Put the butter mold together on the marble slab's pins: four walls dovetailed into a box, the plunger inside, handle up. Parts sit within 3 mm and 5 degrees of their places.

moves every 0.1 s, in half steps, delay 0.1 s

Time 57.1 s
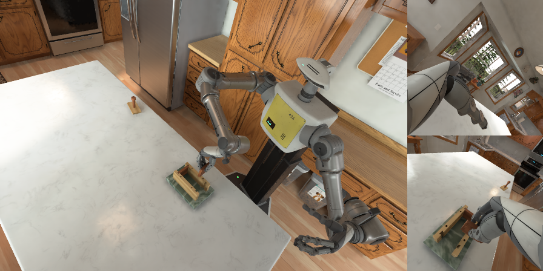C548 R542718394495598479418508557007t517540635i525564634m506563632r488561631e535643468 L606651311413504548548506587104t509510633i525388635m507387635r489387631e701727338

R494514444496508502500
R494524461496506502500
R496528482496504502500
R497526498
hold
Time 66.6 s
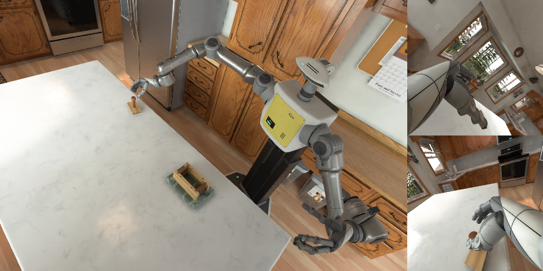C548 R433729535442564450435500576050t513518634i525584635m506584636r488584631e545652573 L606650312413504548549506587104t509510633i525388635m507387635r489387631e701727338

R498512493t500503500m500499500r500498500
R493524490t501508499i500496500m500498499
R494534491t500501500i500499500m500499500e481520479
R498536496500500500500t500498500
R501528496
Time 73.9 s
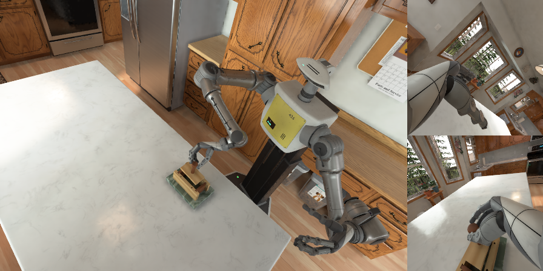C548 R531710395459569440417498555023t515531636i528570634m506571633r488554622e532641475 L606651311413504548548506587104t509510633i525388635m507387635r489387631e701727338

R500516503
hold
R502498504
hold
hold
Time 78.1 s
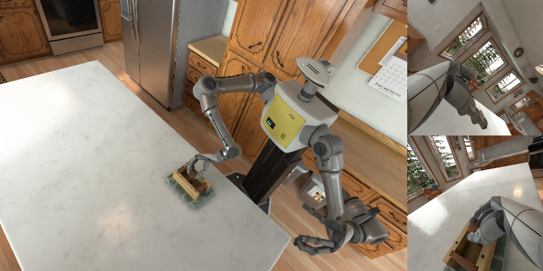C548 R531732396458566437417501556023t515531636i528570634m506571633r488554622e533653469 L606650311413504548548506587104t509510633i525388635m507387635r489387631e701726338

hold
R500498503t500502499i499497499m500497499r500497498
Rt500499500i500499500m500499500r500499500
Ri500501500m500501500r500501501
R503496502r500503501
R503494502t500501500i500502500m500502500r500503501
R500492503t500499500
R500482503t499495499i500505500m500505500r500506501
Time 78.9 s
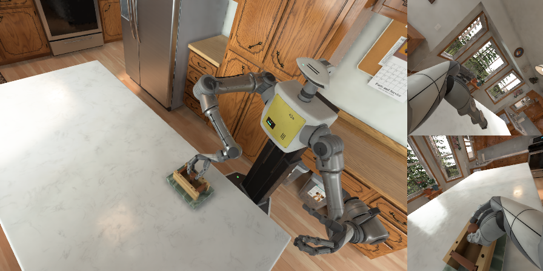C548 R532732396459566437417501556026t515529636i528571634m506572633r488555622e533653469 L606651311413504548548506587104t509510633i525388635m507387635r489387631e701727338

R500474503t499492499i499509501m500510502r500514505
R500468503t498490499i498513501m500513502r500518506
R501464506t498490499i498513501m500513501r501520506
R506448512t499490499i499512500m500512500r501517504
R516434522i499507500r501514502
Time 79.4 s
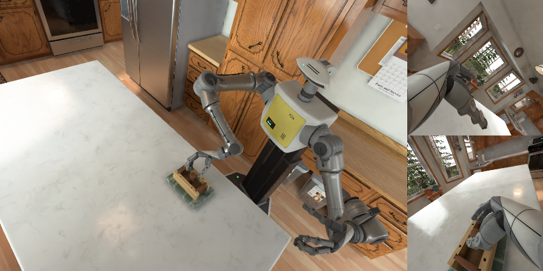C548 R531725396459566437417501556052t513518635i526586635m506587635r488576629e533648470 L606650311413504548548506587104t509510633i525388635m507387635r489387631e701727338

R534436545i499503500m500503501
R551448565t500499500i499499500m500499500e509438512
R554460572i500498500m500498500e520432500
R550470567i500497500m500498500e527432490
R543480557m500498500e533436482
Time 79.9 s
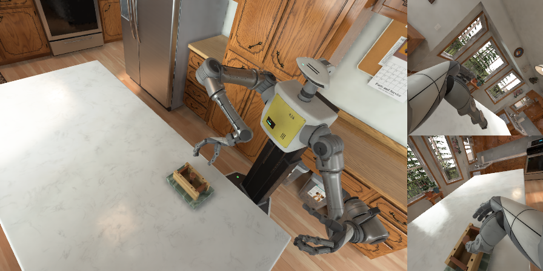C548 R542710410459565437417501555064t512512634i525591635m506593635r489590631e536630474 L607650312413504548549506587104t509510633i525388635m507387635r489387631e701727338

R534484548i500499500m500497500e530450483
R520490530
hold
hold
hold
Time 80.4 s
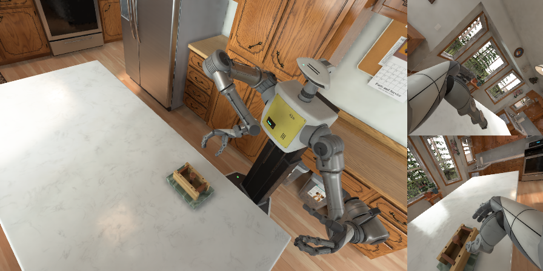C548 R548707417459566437417501555062t512512634i525590635m506590635r489590631e540623472 L607650311413504548549506587104t509510633i525388635m507387635r489387631e701727338

R502500504
hold
hold
R503500502
hold
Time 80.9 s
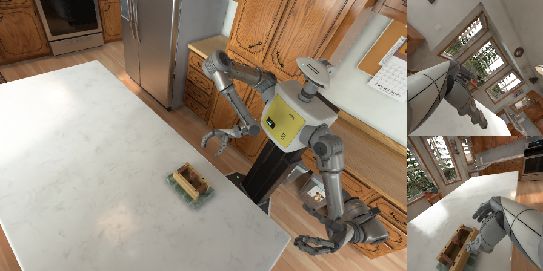C548 R548707417459566437417501556062t512512634i525590635m506590635r489590631e540623472 L607650311413504548548506587104t509510633i525388635m507387635r489387631e701727338

hold
R502498504
hold
hold
hold
hold
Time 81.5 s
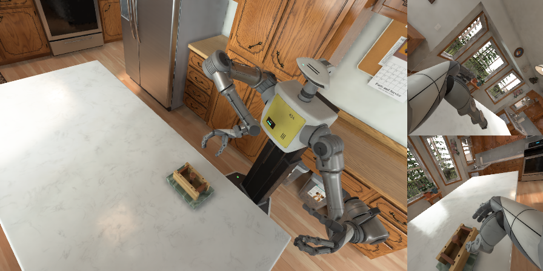C548 R548707417459566437417501556062t512512634i525590635m506590635r489590631e540623471 L607650311413504548548506587104t509510633i525388635m507387635r489387631e701727338

hold
hold
hold
hold
hold
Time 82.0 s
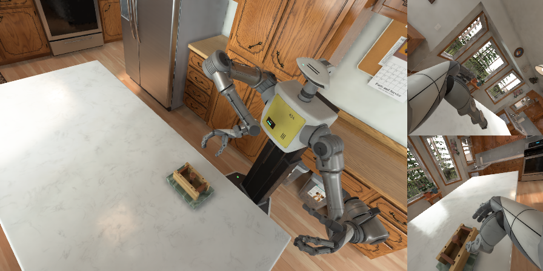C548 R548707417459566437417501556062t512512634i525590635m506590635r489590631e540623471 L606651311413504548548506587104t509510633i525388635m507387635r489387631e701727338

done
